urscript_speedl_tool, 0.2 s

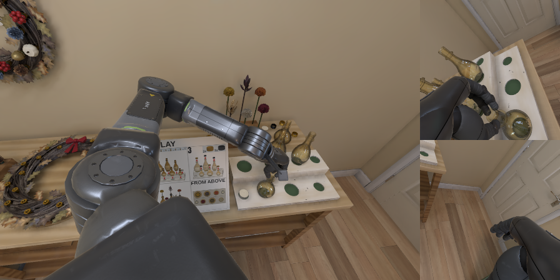R 514 398 -241, 0 100 0, 66 0 75, 96, tips 15 -12 123, 21 106 124, 4 106 125, -13 107 122, -28 104 102. L 220 528 346, 1 100 0, -91 1 -41, 13, tips 15 -34 123, 25 -62 125, 7 -62 124, -10 -43 56, -22 -42 51. Base. Head 53 46. Camera 1482, 0 72 70, 100 0 0

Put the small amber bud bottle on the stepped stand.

speedl(in_tool([0.000, 0.000, 0.000, 0.00, 0.00, 0.00]), a=5) # right
rq_move(0) # right
set_thumb([0.000, 0.000, 0.000]) # right
set_index([0.000, 0.000, 0.000]) # right
set_middle([0.000, 0.000, 0.000]) # right
set_ring([0.000, 0.000, 0.000]) # right
set_little([0.000, 0.000, 0.000]) # right
speedl(in_tool([-0.003, -0.007, 0.002, 0.00, 0.00, 0.00]), a=5) # left
rq_move(255) # left
set_thumb([0.000, 0.000, 0.000]) # left
set_index([0.000, 0.000, 0.000]) # left
set_middle([0.000, 0.000, 0.000]) # left
set_ring([0.000, 0.000, 0.000]) # left
set_little([0.000, 0.000, 0.000]) # left
set_base([0.000, 0.000, 0.00])
set_head([0.00, 0.00])
